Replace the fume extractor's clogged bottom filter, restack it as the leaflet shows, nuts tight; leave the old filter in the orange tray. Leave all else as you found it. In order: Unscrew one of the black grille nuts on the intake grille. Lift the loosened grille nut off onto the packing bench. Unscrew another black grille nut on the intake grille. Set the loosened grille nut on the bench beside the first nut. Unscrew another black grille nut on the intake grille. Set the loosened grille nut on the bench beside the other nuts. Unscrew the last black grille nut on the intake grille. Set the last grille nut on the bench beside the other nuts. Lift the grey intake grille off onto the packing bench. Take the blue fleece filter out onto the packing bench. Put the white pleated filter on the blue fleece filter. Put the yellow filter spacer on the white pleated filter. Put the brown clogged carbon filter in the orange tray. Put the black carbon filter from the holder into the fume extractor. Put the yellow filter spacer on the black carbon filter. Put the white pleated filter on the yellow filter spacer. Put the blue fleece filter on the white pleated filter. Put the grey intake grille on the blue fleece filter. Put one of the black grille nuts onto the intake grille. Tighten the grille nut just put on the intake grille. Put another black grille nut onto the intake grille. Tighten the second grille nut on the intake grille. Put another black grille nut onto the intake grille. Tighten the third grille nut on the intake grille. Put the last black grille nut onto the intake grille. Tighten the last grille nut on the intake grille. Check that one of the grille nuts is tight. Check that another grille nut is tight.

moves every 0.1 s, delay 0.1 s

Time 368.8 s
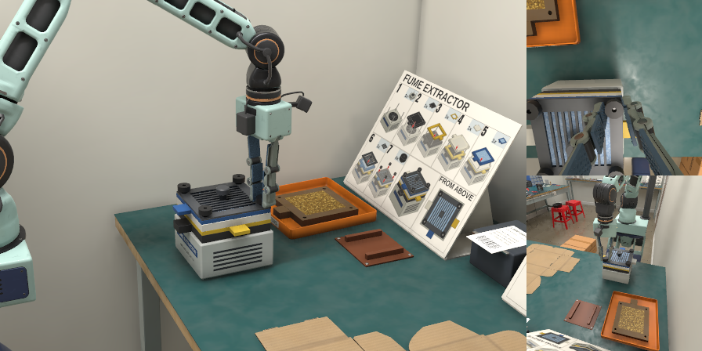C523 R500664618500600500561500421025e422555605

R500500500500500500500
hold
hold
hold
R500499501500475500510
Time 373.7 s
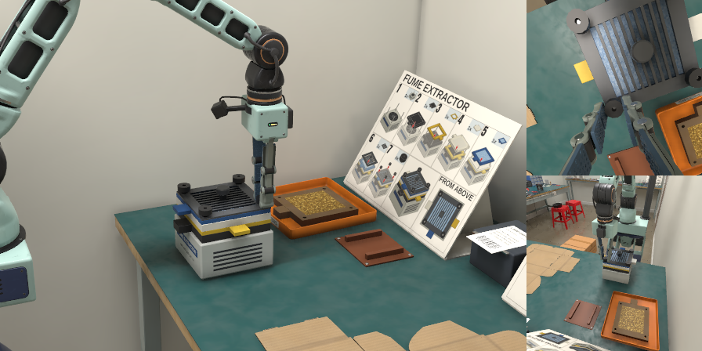C523 R500664619500600500478500598025e429552588

R498498500500555500500
R498498501500554501500
R498498501500555501500
R498498501500555500500
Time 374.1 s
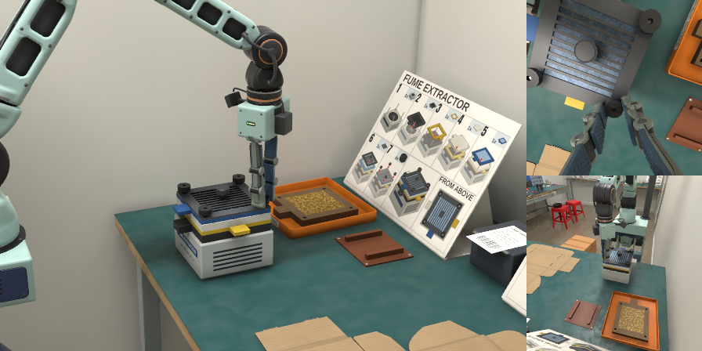C523 R500664618500600500557500582025e427552593

R498498502500556500500
R499498502500554500500
R499498502501554500500
R499498502501554500500
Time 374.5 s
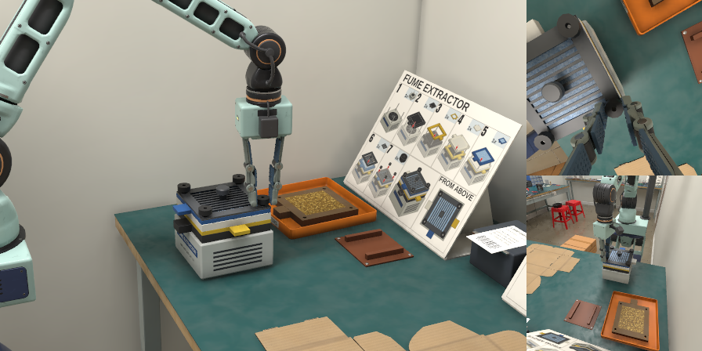C523 R500664618500600500599500511025e425553598

R499498503501554500500
R500498503500555500500
R500498503500551500500
R500498503501532500500
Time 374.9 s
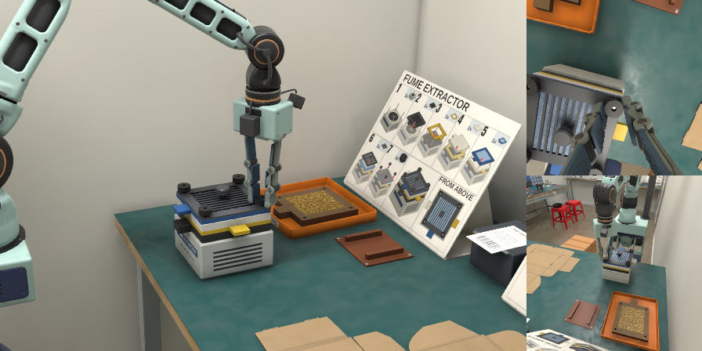C523 R500664618500600499576500435025e422554604

hold
hold
hold
R500500500500500500500
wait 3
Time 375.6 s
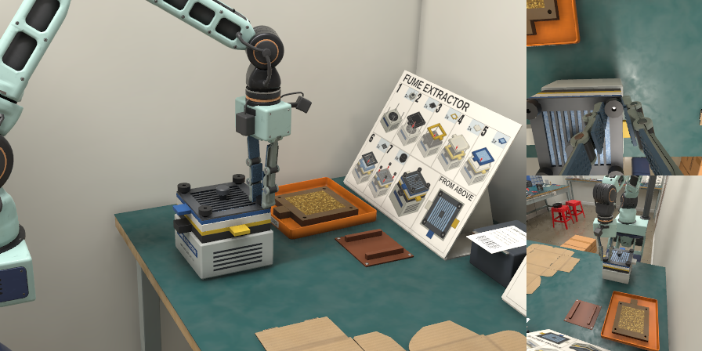C523 R500664618500600500562500421025e422555606

R500499501501476500510
R501498502501453500500
R500498502500446500500
R500499501500445499500
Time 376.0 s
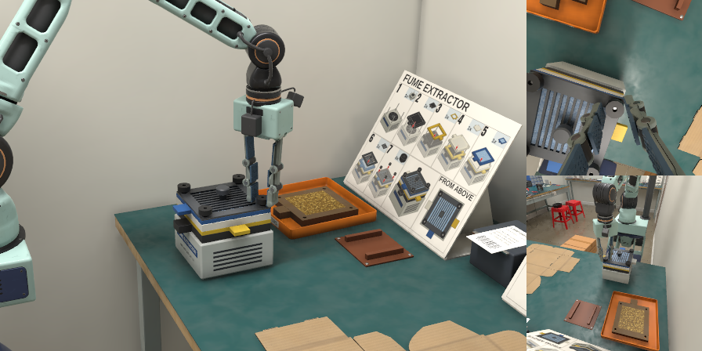C523 R500664618500600500590500456035e423554603

R500500500500445500500
R500500499500446500500
R500500500500445500500
R500500499500445500500
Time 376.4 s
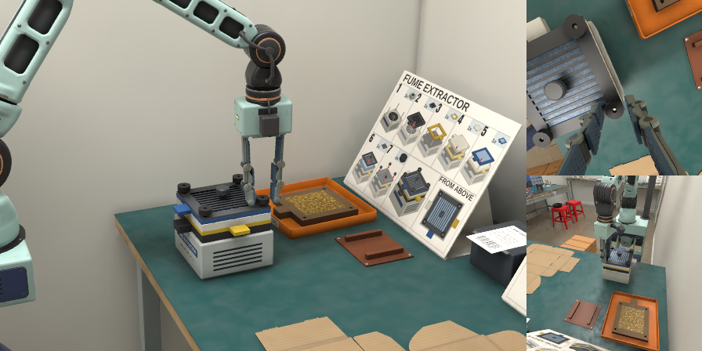C523 R500664619500600500593500538035e425553598

R500500499500446500500
R500500500500445500500
R500500500500445500500
R500500500500445500500
